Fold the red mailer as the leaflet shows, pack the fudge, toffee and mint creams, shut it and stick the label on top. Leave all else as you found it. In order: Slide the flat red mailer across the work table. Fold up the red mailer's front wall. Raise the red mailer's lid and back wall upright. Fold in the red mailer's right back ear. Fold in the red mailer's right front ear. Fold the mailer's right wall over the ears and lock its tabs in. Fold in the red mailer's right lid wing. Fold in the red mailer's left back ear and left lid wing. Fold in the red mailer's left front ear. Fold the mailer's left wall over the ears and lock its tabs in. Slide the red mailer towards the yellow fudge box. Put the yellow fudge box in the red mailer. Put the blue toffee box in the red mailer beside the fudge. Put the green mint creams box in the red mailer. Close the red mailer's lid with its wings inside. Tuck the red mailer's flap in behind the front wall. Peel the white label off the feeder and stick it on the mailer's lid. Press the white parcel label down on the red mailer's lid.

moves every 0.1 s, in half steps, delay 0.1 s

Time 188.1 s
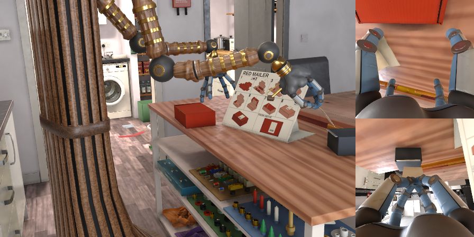C514 R633585608567574505552449569000t500492675i509502676m497511675r488501673e481546629 L556604770512596473416524548195t500610679i610500679m500390679r390500679e452524747

R402500555502494499500
R404500558500494500500m503466471
R407500563500494500500t500522483
R411500568501494502500
R416500572503494500500
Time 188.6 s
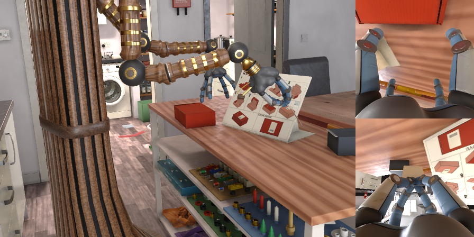C514 R604585625567574507549449571000t500493675i508503675m497511675r488501673e453547621 L556604770512596473416524548195t500610679i610500679m500390679r390500679e452524747

R420498574502494499500
R421498575500494500500
R422498577500494500500
R426498579500494500500
R426498579500494500500
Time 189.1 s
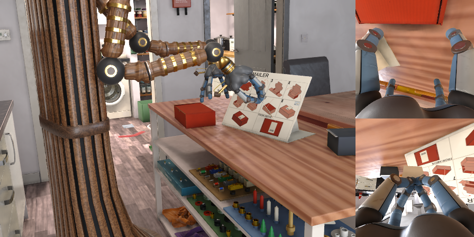C514 R582585645566574511545449573000t500493675i508503675m497511675r488501673e434544614 L556604770512596473416524548195t500610679i610500679m500390679r390500679e452524747

R429500580501494502500t500520485i466497472m503468474r527499479
R430500581503494500500t500518487i469497476m503472478r523499483
R432498584500494500500i469497475m503471477r524499482
R432498584500494500500t500514490i474497481m503476483r519499487
R435498585500494500500
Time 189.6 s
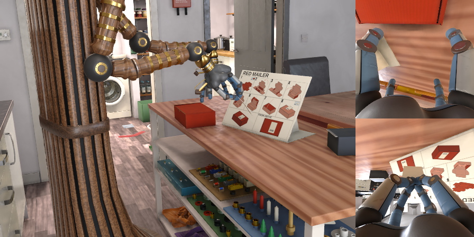C514 R565585665566574514542449575000t500493675i509503675m497511675r488501673e424540610 L556604770512596473416524548195t500610679i610500679m500390679r390500679e452524747

R436498587500494500500e505502489
R437498588502494499500e515504490
R439500587501494502500
R442498587501494502500
R440498589500494500500t500516489i472498479m503474481r521500485
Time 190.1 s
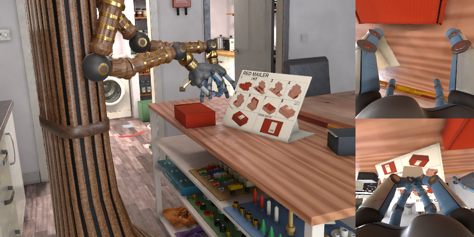C514 R546585692565574517538449577000t500492675i509502675m497511675r488500673e424540609 L556604770512596473416524548195t500610679i610500679m500390679r390500679e452524747

R441498590500494500500t500515490i474498481m503476483r519500487
R444498591500494500500
R444498591500494500500
R446498590501494502500m503476482
R453498579503494500500t500516489i472498479m503474481r521499485
